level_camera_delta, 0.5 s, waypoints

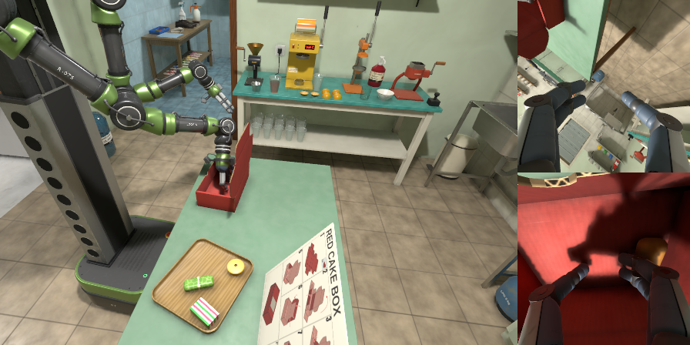R -98 728 861, 14 99 -2, 20 0 98, 42, tips 0 -30 145, 12 29 147, -12 29 146. L -119 573 1244, 67 64 -37, -6 54 84, 51, tips 0 35 145, 12 -34 147, -12 -33 146. Base. Camera 1534, 2 61 79, 100 -4 0

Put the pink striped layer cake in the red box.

R498425493500500500501t500500500i500500500m500500500 L500500500500500500501t500500500i500500500m500500500 B500500500
